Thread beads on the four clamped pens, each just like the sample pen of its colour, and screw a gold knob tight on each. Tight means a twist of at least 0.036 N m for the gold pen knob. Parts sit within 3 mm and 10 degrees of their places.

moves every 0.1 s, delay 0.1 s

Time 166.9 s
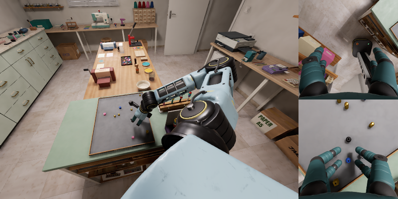C546 R481645345466593515541500591030t519477631i519523631m481523631r481477631e567556337 L382567215500600500558500581112t519566631i519434631m481434631r481566631e405539148 E446546

R500510500t500505500i500495500m500494500r500505500
Rt500505500i500495500m500494500r500505500
R501502499t500505500i500495500m500494500r500505500
Rt500505500i500495500m500494500r500505500
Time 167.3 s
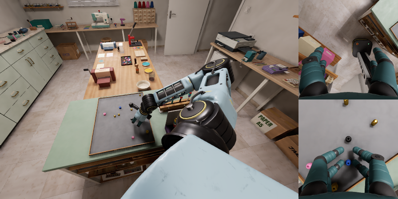C546 R481648345466593515541500591018t519484631i519517631m481516631r481483631e566558338 L382567215500600500558500581112t519566631i519434631m481434631r481566631e405539148 E446546

Rt500505500i500495500m500494500r500505500
Rt500505500i500495500m500497500r500502500
Rt500505500i500495500m500500499r500500499
Rt500505500i500495500m500500499r500500499
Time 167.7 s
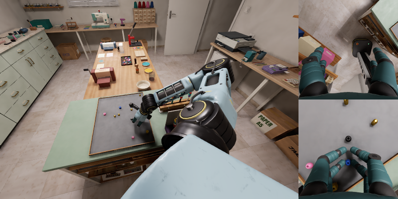C546 R481648345466593515541500591006t519490631i519512631m481513632r481485632e566558338 L382567215500600500558500581112t519566631i519434631m481434631r481566631e405539148 E446546

Rt500505500i500495500
Rt500504500i500495500
Rt500502499i500497499m500496499r500503499
Rt500502498i500496497m500494498r500505498
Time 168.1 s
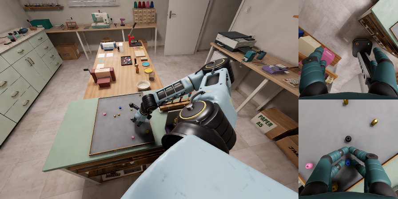C546 R481648345466593515541500591000t519494632i519508632m481513631r481485631e566558338 L382567215500600500558500581112t519566631i519434631m481434631r481566631e405539148 E446546

hold
Rt500504499i500495498m500494498r500506499
Rm500494498r500506499
R501495499t500503499
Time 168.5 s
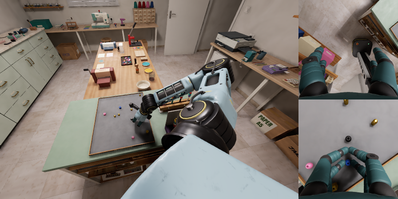C546 R481648345466593515541500591000t519495631i519507631m481512631r481485631e566558338 L382567215500600500558500581112t519566631i519434631m481434631r481566631e405539148 E446546

R501488499
R504478501500502500500
R512468506500505500500
R524460514500510500500
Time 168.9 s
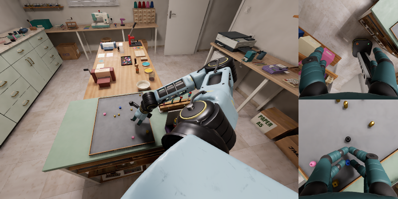C546 R482644345466593516542500591000t519495631i519507631m481512631r481486631e567556337 L382567215500600500558500581112t519566631i519434631m481434631r481566631e405539148 E446546

R539458522500517500500e533466471
R551458528500523500500i500496498e534463463
R558461532500526500500e534464457
R561463535500527500500t500502499
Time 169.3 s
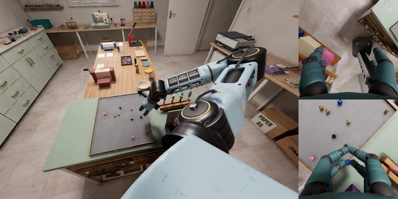C546 R496629353470593523560500580000t519495631i519507631m481512631r481486631e577545328 L382567215500600500558500581112t519566631i519434631m481434631r481566631e405540148 E446546

R562466536500528500500
R563468537500528499500
R564470537500529499500e514483465
R562472536500528500500e511489471
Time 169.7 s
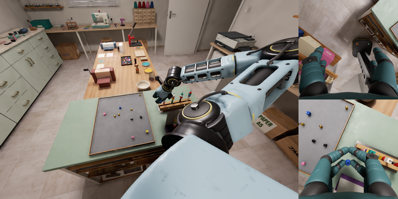C546 R517617366479593531583500556000t519494631i519507631m481512631r481486631e586534313 L382567215500600500558500581112t519566631i519434631m481434631r481566631e404539148 E446546

R558476533500526500500e508493478
R549483528500522500500
R536494520500516499500
R523502512501510499500
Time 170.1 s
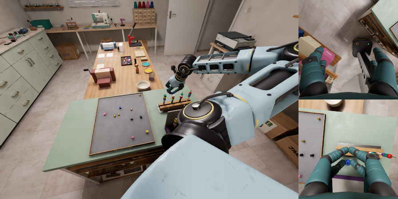C546 R536610377488593535596501529000t519494631i519507631m481512631r481486631e589531305 L381567215500600500558500581112t519566631i519434631m481434631r481566631e404540148 E446546

R511504506
R505502502
hold
Rt500502499
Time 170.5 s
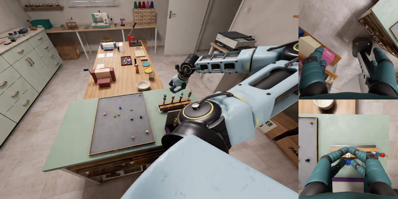C546 R540611380491593537597500523000t519494631i519507631m481512631r481486631e589530304 L381567215500600500558500581112t519566631i519434631m481434631r481566631e404539148 E446546

Ri500497498
R500500501
R499501507
R498502510
R498503508
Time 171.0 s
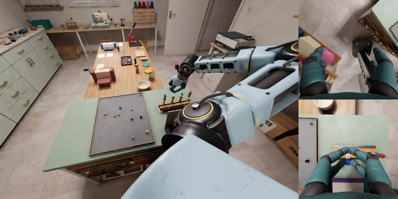C546 R540612381491593537597500523000t519494631i519508630m481512631r481486631e589531305 L381567215500600500558500581112t519566631i519434631m481434631r481566631e404540148 E446546

R499504503
R501504500
R501505499
R501506499
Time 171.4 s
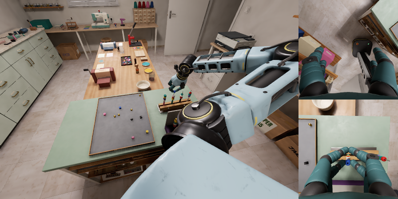C546 R540613383491593537597500523000t519495631i519508630m481512631r481486631e588531307 L382567215500600500558500581112t519566631i519434631m481434631r481566631e404539148 E446546

R500509499
R501511499
R501511499
R501509499
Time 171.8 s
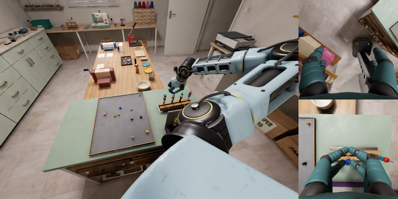C546 R540617383491593537597500523000t519495631i519508630m481512631r481486631e588532309 L381567215500600500558500581112t519566631i519434631m481434631r481566631e404539148 E446546

R501507499
hold
hold
hold
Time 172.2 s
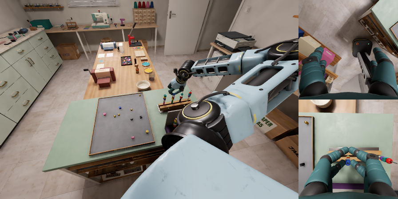C546 R540619383491593537597500523000t519495631i519508630m481512631r481486631e587532310 L382567215500600500558500581112t519566631i519434631m481434631r481566631e404539148 E446546

hold
Rt500501499
R501497499t500496500i500502500m500498499r500502499
R501490499t500487501i500511501m500506500r500495500
R499482498500501500500t500482501i500517501m500511500r500491500
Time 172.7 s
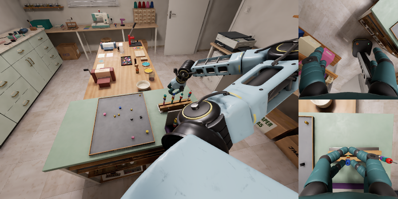C546 R540618383491593537597500523000t519492631i519509630m481513631r481485631e587532310 L381567215500600500558500581112t519566631i519434631m481434631r481566631e404539148 E446546

R494473494499506500500m500511500r500491500
R486470489499512500500m500507500r500494500
R473482481498523500500e494499510
R463499474498532500500i500501500e488507525
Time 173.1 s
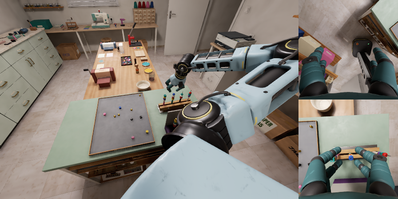C546 R537610381495593537599500514032t519476631i519524631m481523631r481476631e587530308 L381567215500600500558500581112t519566631i519434631m481434631r481566631e404539148 E446546

R457513468498538500500t500501500e483515538
R456518465498541500500i500499500e478523545
R459520462498542501500
R461521460497542502500
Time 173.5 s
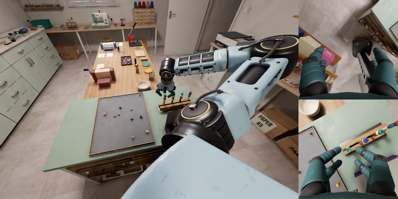C546 R522614370511594532595500469032t519476631i519524631m481524631r481476631e583534319 L382567215500600500558500581112t519566631i519434631m481434631r481566631e404539148 E446546

R465522458498542502500
R467524456498541502500
R471526454498541502500
R474527453498541502500
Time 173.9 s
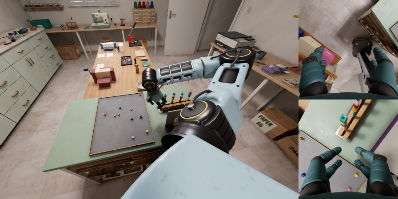C546 R510622355522595522568500427031t519477631i519524631m481524631r481476631e573547333 L382567215500600500558500581112t519566631i519434631m481434631r481566631e405539148 E446546

R478529450498542503500
R482531448499541503500
R487533450499537503500
R491534456499532502500
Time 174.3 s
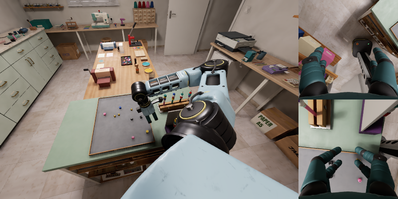C546 R503632337527596508525501403031t519477631i519524631m481524631r481476631e563559340 L382567215500600500558500581112t519566631i519434631m481434631r481566631e405539148 E446546

R495531469499522502500
R498526482499513501500
R500516493
hold
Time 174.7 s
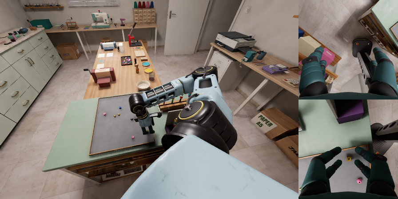C546 R501643327527596500500500400031t519477631i519524631m481524631r481476631e558567341 L382567215500600500558500581112t519566631i519434631m481434631r481566631e405539148 E446546

hold
hold
hold
R501506499500501500500t500506500i500495500m500495500r500505500
R501513499500502500500
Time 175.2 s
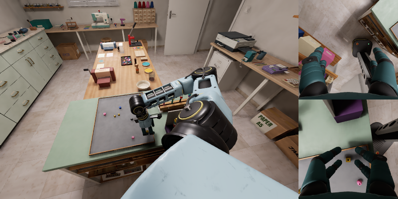C546 R501644327526596500499500400031t519477631i519523631m481524631r481476631e558568341 L382567215500600500558500581112t519566631i519434631m481434631r481566631e405539148 E446546

R501514499t500506500i500495500m500495500r500505500
R501511499t500506500i500495500m500495500r500505500
Rt500506500i500495500m500495500r500505500
Rt500506500i500495500m500495500r500505500
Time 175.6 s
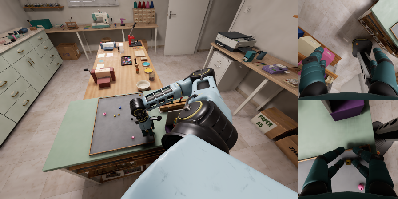C546 R501649327527596499498500400016t519485632i519517631m481517631r481482631e557570341 L382567215500600500558500581112t519566631i519434631m481434631r481566631e405539148 E446546

Rt500506500i500495500m500495500r500505500
Rt500506500i500495500m500495500r500505500
Rt500506500i500495500m500499500r500501500
Ri500495500
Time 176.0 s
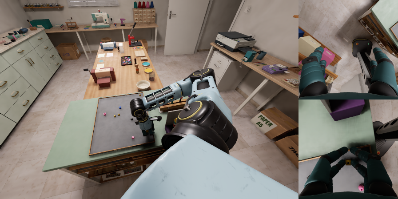C546 R501649327526596499498500400003t519493632i519511631m481513632r481486632e557570341 L382567215500600500558500581112t519566631i519434631m481434631r481566631e405539148 E446546

Ri500495500m500500499
Rt500502499m500498499r500503499
Rt500505497i500495497m500493497r500508497
Rt500505498m500493498
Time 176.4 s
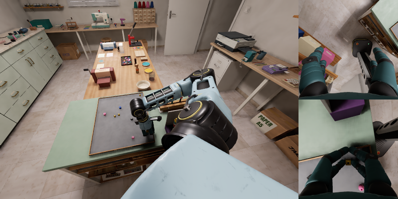C546 R501649327526596499498500400000t519495632i519508632m481514631r481486632e557570341 L382567215500600500558500581112t519566631i519434631m481434631r481566631e405539148 E446546

Rr500506498
R501499500r500506498
R501493500i500495498
R500484501
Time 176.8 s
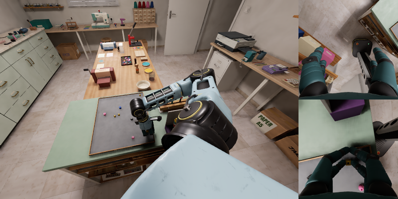C546 R501649327526596499498500400000t519496631i519509631m481513631r481487631e557570341 L382567215500600500558500581112t519566631i519434631m481434631r481566631e405539148 E446546

R499470504500498501500
R499459510500496500500
R501451522500489500500t500502498i500495498
R505447535500481500500i500496498
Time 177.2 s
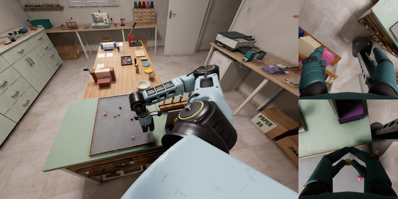C546 R500638329526597500501500400000t519496631i519509631m481513631r481487631e559566341 L382567215500600500558500581112t519566631i519434631m481434631r481566631e405539148 E446546

R515450543500472500500
R525455547500466499500
R534464546500463499500
R540471543501462499500e537458469
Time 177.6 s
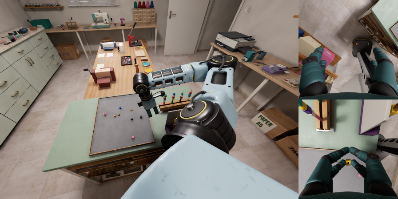C546 R506621344524597508534500406000t519496630i519509630m481513631r481487631e566554338 L382567215500600500558500581112t519566631i519434631m481434631r481566631e405539148 E446546

R543477540501461500500e536461463
R545481538501461500500
R546485537500461500500t500502499
R548488536501461500500
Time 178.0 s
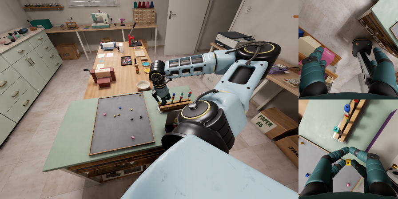C546 R520614359517597518573500431000t519496630i519509630m481513631r481487631e578540326 L382567215500600500558500581112t519566631i519434631m481434631r481566631e404540148 E446546

R549490535501460500500
R550491534501460500500
R551492533501461499500e515494468
R550494532501462499500e513502475
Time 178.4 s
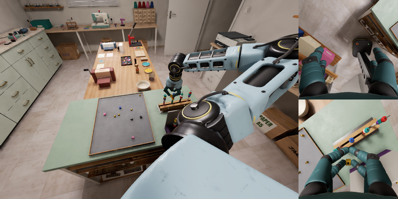C546 R537611372507597524596500473000t519496630i519509630m481513631r481487631e586531312 L382567215500600500558500581112t519566631i519434631m481434631r481566631e404540148 E446546

R546496529501465500500
R540499525501469500500
R530503519501477500500
R520507512501485499500i500497499
